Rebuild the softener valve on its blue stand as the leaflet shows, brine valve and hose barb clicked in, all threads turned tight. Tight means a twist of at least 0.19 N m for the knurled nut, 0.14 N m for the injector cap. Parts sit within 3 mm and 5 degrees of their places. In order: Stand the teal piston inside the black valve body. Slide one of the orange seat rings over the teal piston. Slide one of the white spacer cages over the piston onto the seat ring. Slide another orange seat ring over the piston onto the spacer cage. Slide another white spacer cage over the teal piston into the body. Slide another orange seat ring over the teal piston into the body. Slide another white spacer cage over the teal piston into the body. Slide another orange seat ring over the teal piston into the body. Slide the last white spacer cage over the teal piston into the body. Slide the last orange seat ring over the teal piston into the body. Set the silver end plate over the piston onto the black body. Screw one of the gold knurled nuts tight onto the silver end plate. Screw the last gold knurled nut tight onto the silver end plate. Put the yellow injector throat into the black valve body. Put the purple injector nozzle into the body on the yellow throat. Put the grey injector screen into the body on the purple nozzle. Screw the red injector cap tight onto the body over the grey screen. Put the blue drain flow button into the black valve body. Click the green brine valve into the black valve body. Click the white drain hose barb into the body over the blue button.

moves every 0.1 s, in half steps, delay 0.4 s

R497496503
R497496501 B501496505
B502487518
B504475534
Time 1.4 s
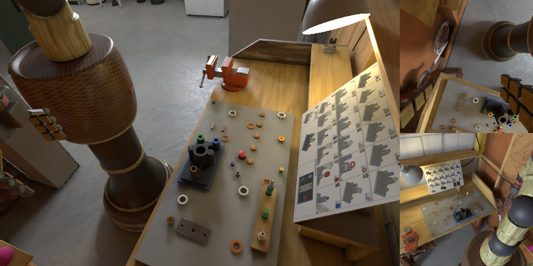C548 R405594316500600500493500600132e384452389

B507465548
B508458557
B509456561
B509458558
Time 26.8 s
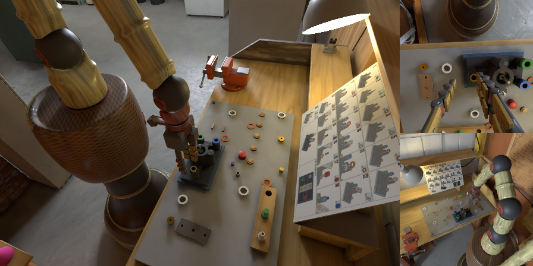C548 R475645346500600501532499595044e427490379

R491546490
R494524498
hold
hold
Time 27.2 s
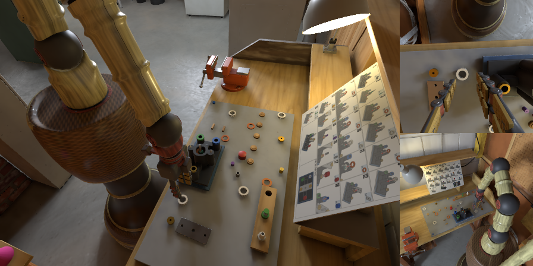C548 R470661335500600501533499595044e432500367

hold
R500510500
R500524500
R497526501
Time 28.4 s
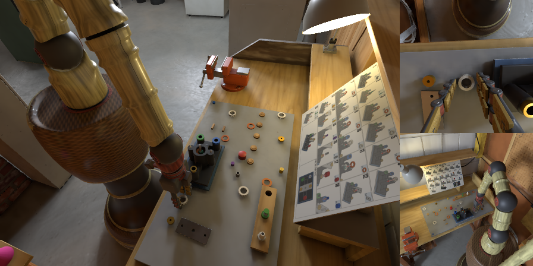C548 R469674333500600500532500595044e437509361

hold
hold
hold
hold
hold
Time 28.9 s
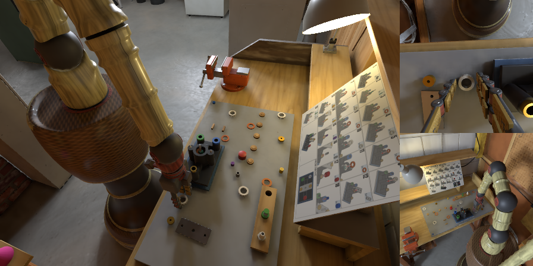C548 R469673333500600500532500595041e437509361

R499498502500500500490
hold
hold
hold
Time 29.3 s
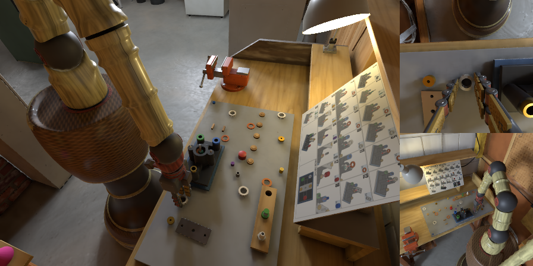C548 R469673333500600500532500595033e437509361

hold
hold
R497480501
R498462504
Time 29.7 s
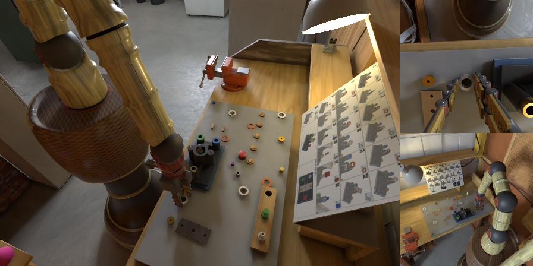C548 R469673333500600500532500595033e437509361

R503438512
R509424525501500503500
R517418538502500505500
R522420551
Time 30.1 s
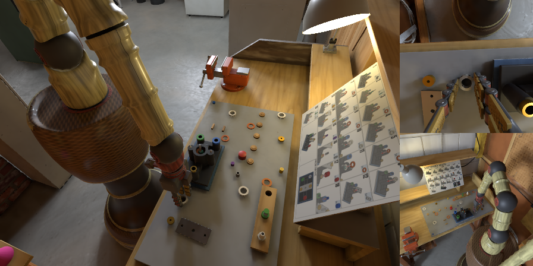C548 R469672333500600500532500595032e436508362

R526426561502500505500
R529434569504500506500
R533442575
R535454580503500503500
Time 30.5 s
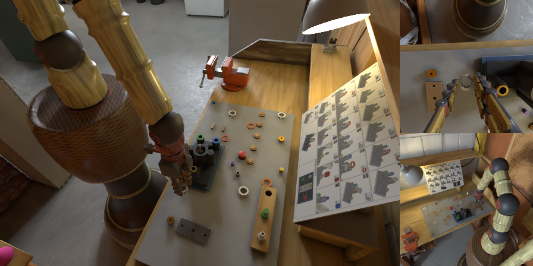C548 R471658338498600500533500595032e432498370

R535470580503500503500
R531486574503500503500
R525502559503500503500
R517510542
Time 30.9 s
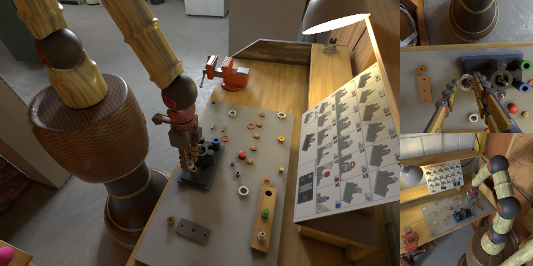C548 R478644353495600501533501595032e429489382

R508506523
hold
hold
hold
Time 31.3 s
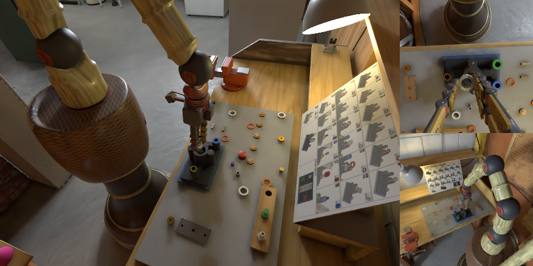C548 R485640368492600501533501595032e432488390

R495518502
R492538503
R495540502
R499528502
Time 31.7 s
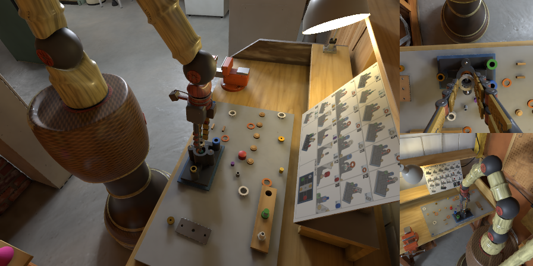C548 R486641371492600502533500595032e433489391

R502516501
R503510499500500496500
R498504499498500490500
R495502502494500484500
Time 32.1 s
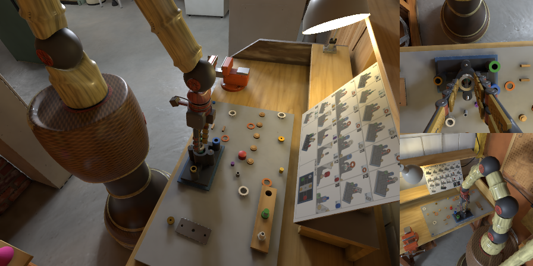C548 R486648371492600503533500595032e437492389

R495498502497500488500
hold
R498498499500500500500
hold
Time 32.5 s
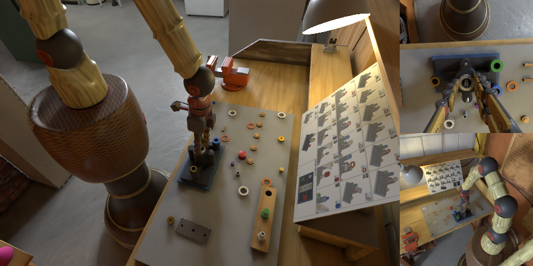C548 R486652371495600502532500595032e438494389

hold
R497496501500500500511
hold
hold
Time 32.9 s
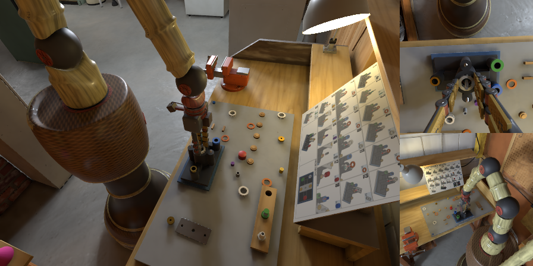C548 R486652371500600500532500595032e436493389

hold
hold
hold
hold
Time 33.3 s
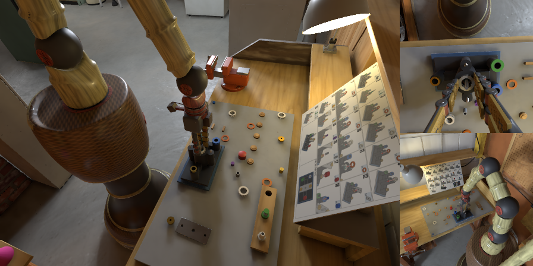C548 R486652371500600500532500595032e436493390

hold
hold
hold
R497480501
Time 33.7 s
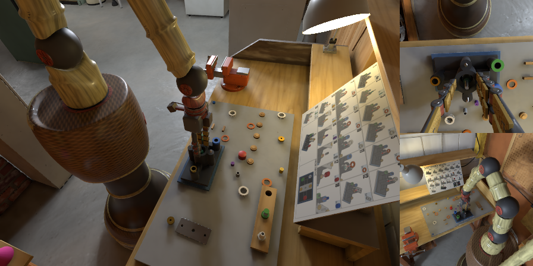C548 R486652371500600500532500595043e436493390

R497464501
R498450499
R501448492
R513456471
R520470448
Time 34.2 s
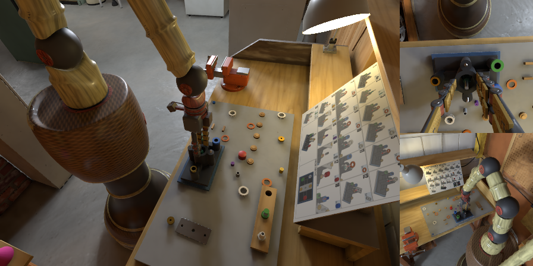C548 R486651371500600500532500595044e435492390

R532484425
R537496407
R539504399
R538510401
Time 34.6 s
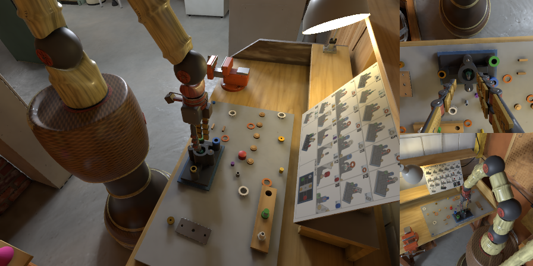C548 R487641368500600500532500595043e430487391

R537514403
R537518403
R537522403
R539524404
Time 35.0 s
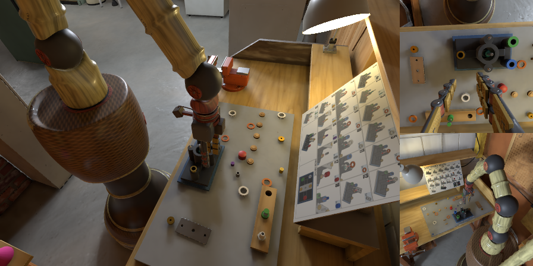C548 R495640349500600501532499595043e435492381

R537528403
R536532405
R537534407
R537536407
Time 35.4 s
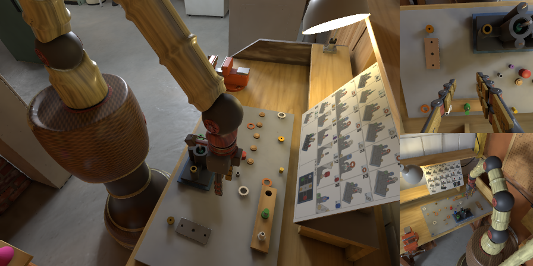C548 R504644327499600501532499595043e443502368

R537538409
R536542411
R534546416
R530546424
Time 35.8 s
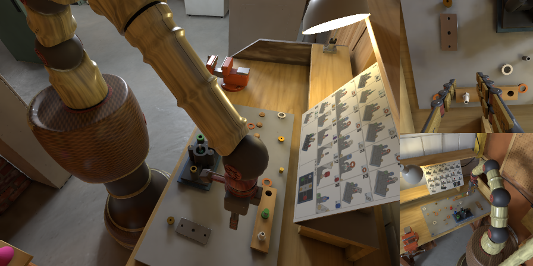C548 R512651309499600501532499595043e450516356

R523536440
R515526461
R508512482
hold
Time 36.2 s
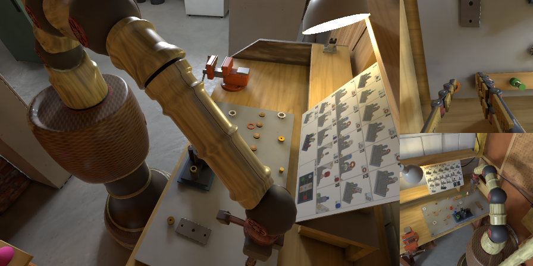C548 R522661286499600501532499595043e456535344

hold
R497496503
R497500501
R498514504
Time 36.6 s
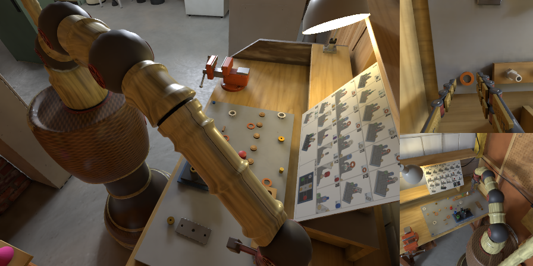C548 R526668276499600501532499595043e458548339

R499528506
R498532506
R497522501
R497510501
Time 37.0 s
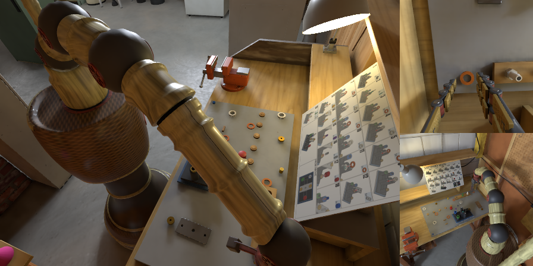C548 R526668276500600500532500595043e458548339

hold
hold
R497500503500500500490
R497500503500500500490
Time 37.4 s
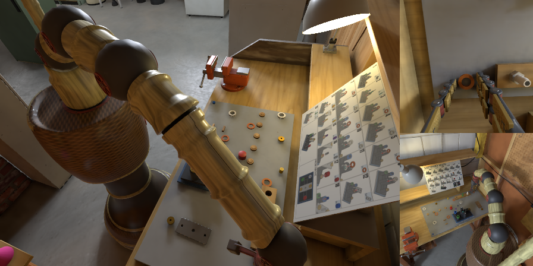C548 R526675277500600500532500595043e459552338

R497500503500500500490
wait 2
R497502503500500500490
hold
R495500502
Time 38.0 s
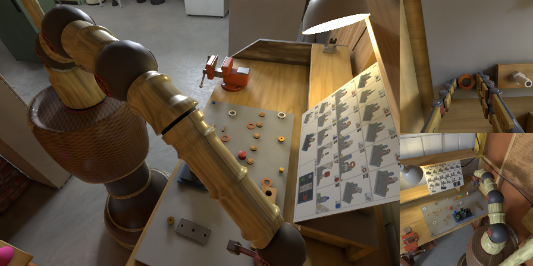C548 R526675277500600500532500595043e459553338

R495500502500500500494
hold
hold
hold
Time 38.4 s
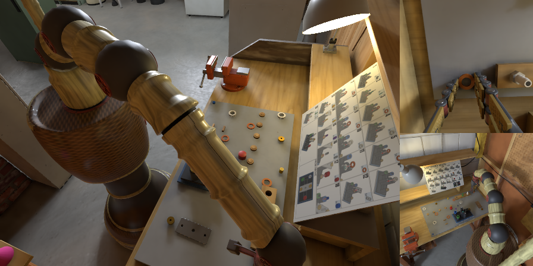C548 R526675277500600500532500595033e459553338

R494484504
R492466508
R490444519
R485436535
R478436551
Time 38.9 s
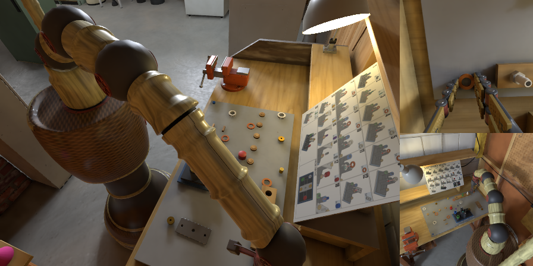C548 R526675277500600500532500595033e459552338

R471440568
R467444577
R464450585
R462456588
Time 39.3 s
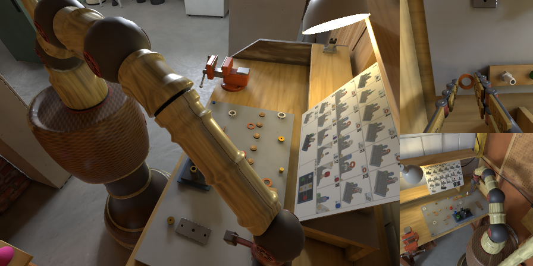C548 R524666281501600499532500595033e457541341

R461462590
R461466592
R461468592
R458470593
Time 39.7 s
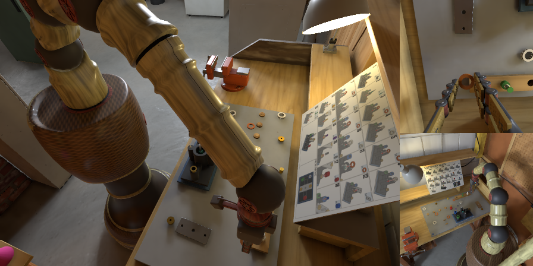C548 R518654297501600499532501595033e452522351

R460474594
R460476594
R460478594
R459480596
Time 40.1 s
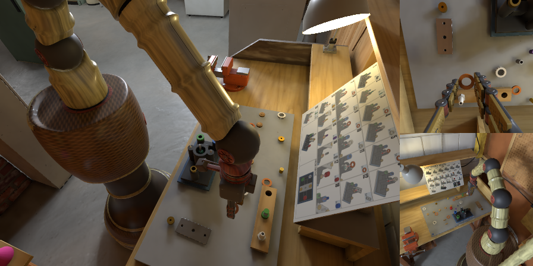C548 R509647316501600499532501595033e446508363

R459484596
R459488596
R460490594
R462496588
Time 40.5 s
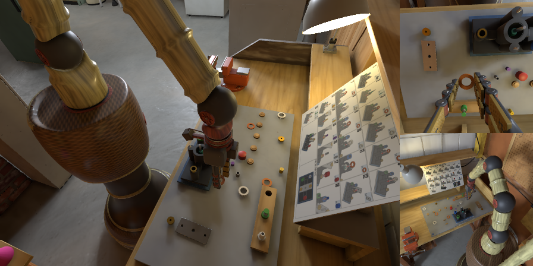C548 R501643337501600499532501595033e439497375

R466500579
R476508557
R485512535
R491508516
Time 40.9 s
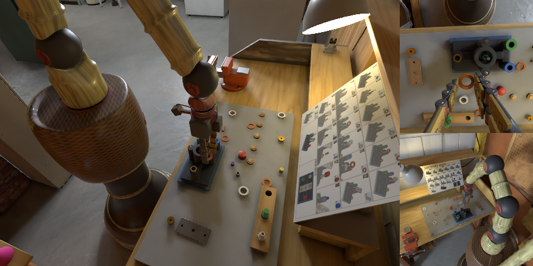C548 R493641355500600499532501595033e433490386

R496502505
hold
hold
R497510503
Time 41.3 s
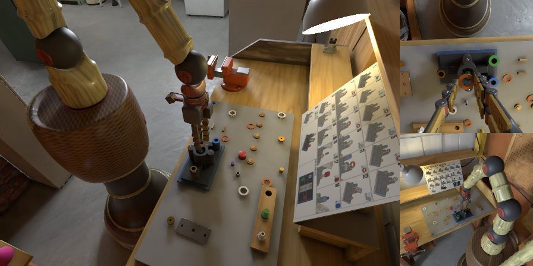C548 R487643370500600499532500595033e431488392

R497526503
R499530502
R500526500
R497518501
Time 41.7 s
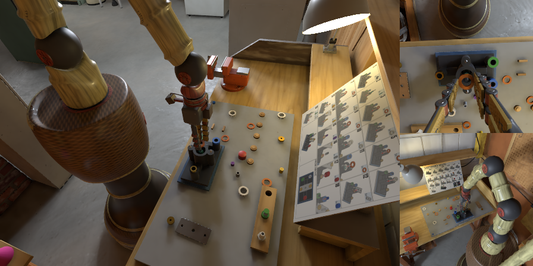C548 R486643371500600500532500595033e431488392

R496512500
R497504501
hold
hold
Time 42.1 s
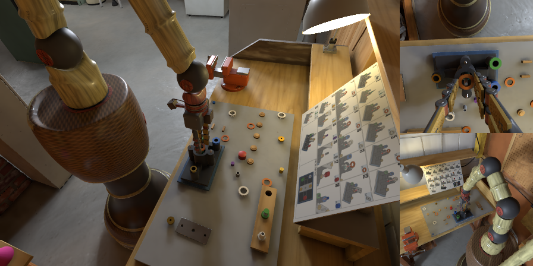C548 R487650371500600500532500595033e435492390

R497496501
R497496501500500500511
hold
hold
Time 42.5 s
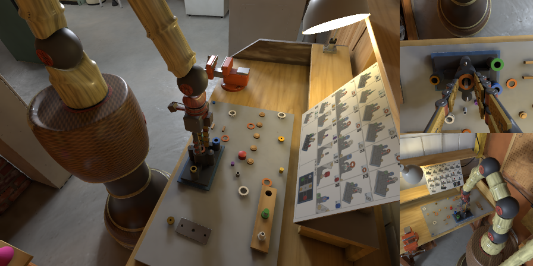C548 R486652371500600500532500595033e436493390

hold
hold
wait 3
R497482501
R497466501
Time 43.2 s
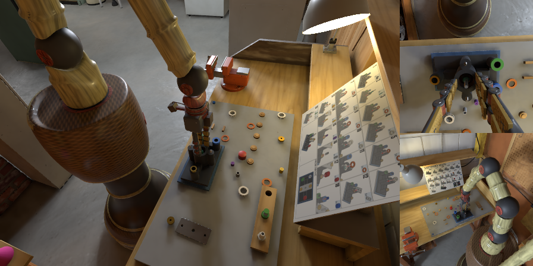C548 R486652371500600500532500595043e436493390

R498454499
R502456496
R518466484
R534484471
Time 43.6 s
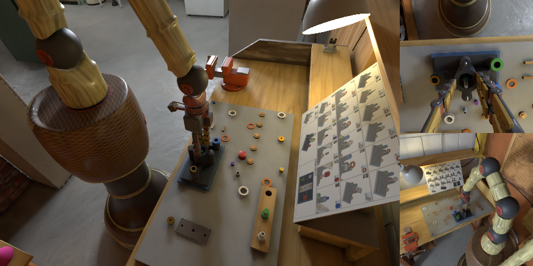C548 R486652371500600500532500595044e435492390

R553504453
R567516440
R571530437
R568540438
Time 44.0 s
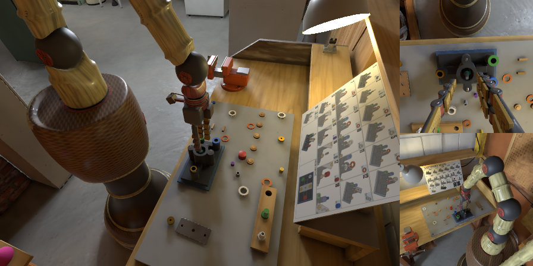C548 R488642369500600500532500595044e431488391

R565550441
R562556446
R556560450
R547562457
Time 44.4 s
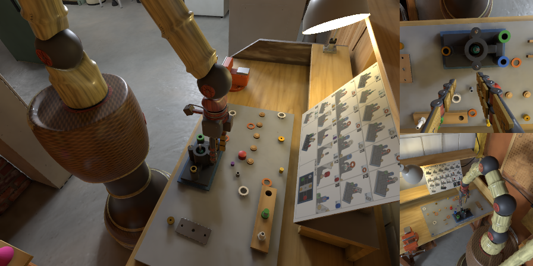C548 R502646357499600501532500595044e442496384

R532552470
R521536481
R510516491
hold
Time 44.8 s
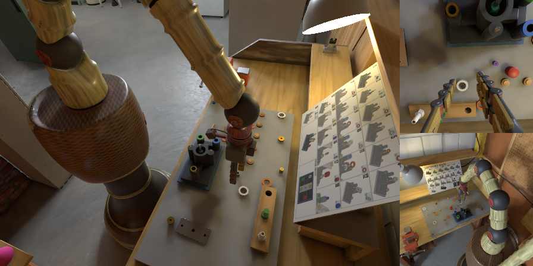C548 R515657346499600501532500595044e455511375

R497496501
hold
R497500501
R499510502
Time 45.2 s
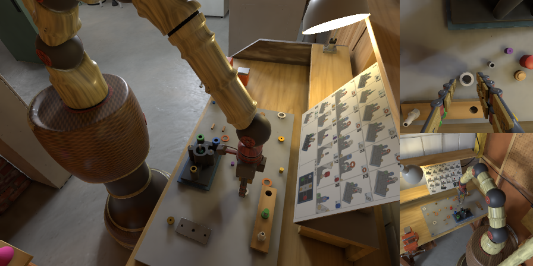C548 R522668340499600501532500595044e460520371

R498520504
R498522504
R497516501
R497506501
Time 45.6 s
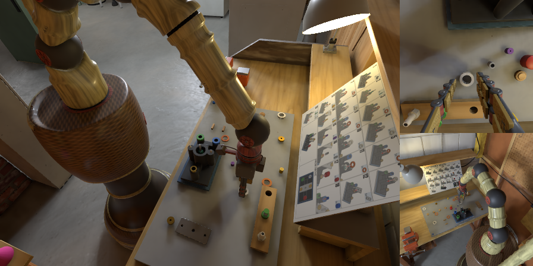C548 R522668340500600500532500595044e460520371

hold
hold
R497496501500500500482
hold
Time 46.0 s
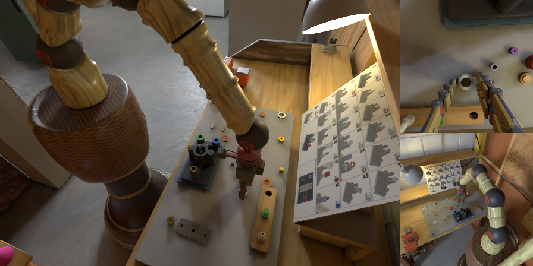C548 R522673340500600500532500595044e462524370

hold
hold
hold
hold
hold
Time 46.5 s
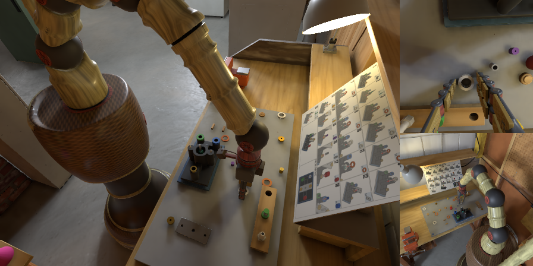C548 R522673340500600500532500595044e462524370

hold
R497496501500500500490
hold
hold
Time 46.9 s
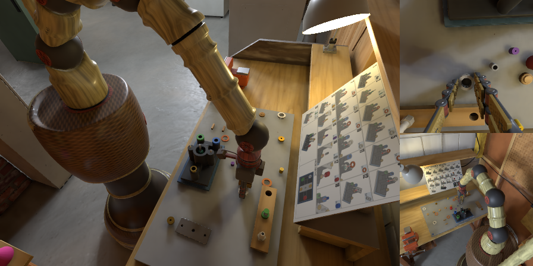C548 R522673340500600500532500595033e462524370

hold
hold
hold
R497478503
R494458504
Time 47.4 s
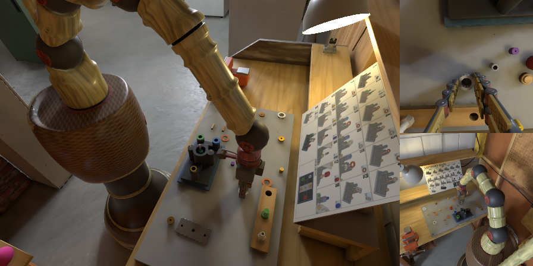C548 R522673340500600500532500595032e462524370

R486434512499500502500
R473420523501500503500
R459414535503500503500
R446418544502500505500
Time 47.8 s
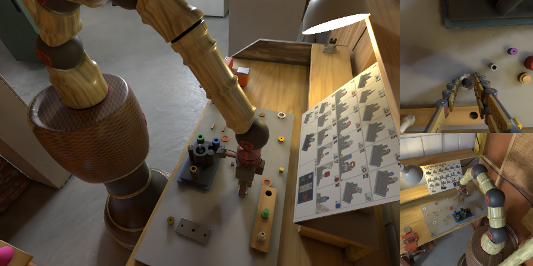C548 R522671340500600500532500595032e461523370

R439426552501500507500
R434436557
R428448561504500506500
R425458564504500506500
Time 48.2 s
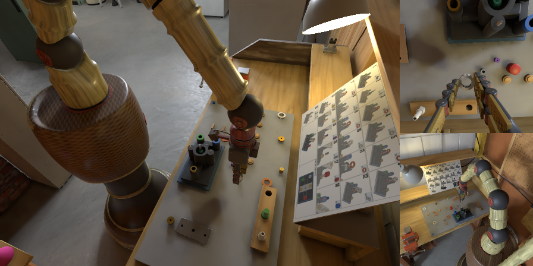C548 R515655346499600501532500595032e454510375

R425472564504500506500
R428488561502500505500
R442504549502500505500
R461510535
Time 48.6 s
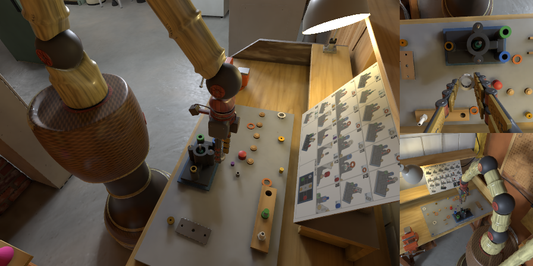C548 R501642358496600501532500595032e442496384

R480506517
hold
hold
R492518503
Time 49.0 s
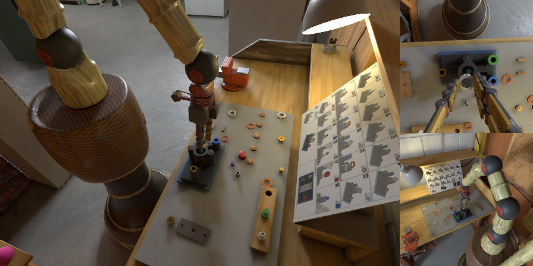C548 R488641370493600502532500595032e434489390

R489536504
R492538503500500500500
R500526500
R503518499
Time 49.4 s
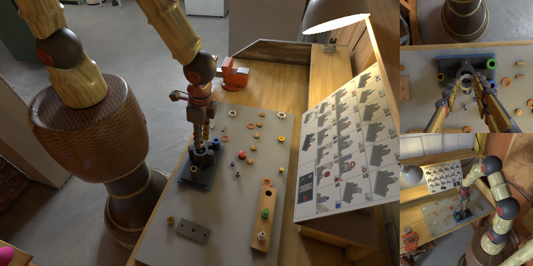C548 R487642371492600503532500595032e433489391

R503510499499500497500
R499506502496500489500
R494502504494500484500
R495498502497500488500
